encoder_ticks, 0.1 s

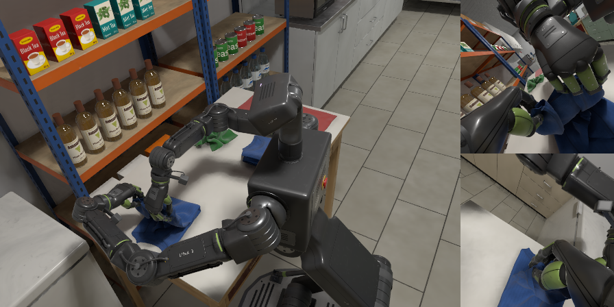R joints 90 2 -85 86 86 -74 9, 414 126 941, -7 -26 -96, 26 93 -27, 0, tips 17 46 121, 26 56 126, 5 54 125, -12 49 121, -28 50 109. L joints 69 31 -56 60 121 -84 -76, 547 116 943, -5 -40 -91, 13 90 -41, 0, tips 17 -46 121, 21 -62 126, 4 -59 126, -12 -53 122, -28 -55 110. Torso joints 375. Base. Camera -188 745 1872, 36 -68 -64, -91 -40 -10
3068,2076,1082,3021,3026,1205,2150,0,17,46,121,26,56,126,5,54,125,-12,49,121,-28,50,109,2829,2406,1416,2731,3430,1098,1183,0,17,-46,121,21,-62,126,4,-59,126,-12,-53,122,-28,-55,110,375,0,0,2048

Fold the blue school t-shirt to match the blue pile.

3080,2109,1101,3055,3043,1190,2142,0,19,71,108,20,37,117,5,44,120,-12,49,121,-28,50,109,2847,2402,1415,2763,3416,1112,1231,0,19,-69,109,20,-40,118,5,-48,120,-12,-53,122,-28,-55,110,375,0,0,2048
